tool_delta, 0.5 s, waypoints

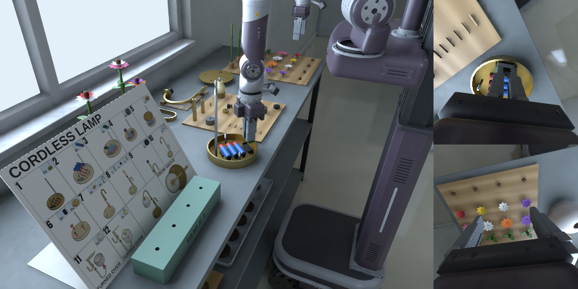R 369 433 1562, 0 100 0, -42 0 -91, 94. L 100 565 916, 1 100 0, 35 0 -94, 14. Base. Camera 1421, 0 55 84, 100 0 0

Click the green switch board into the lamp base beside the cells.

R501500500 L497501509501499500493 B500500500
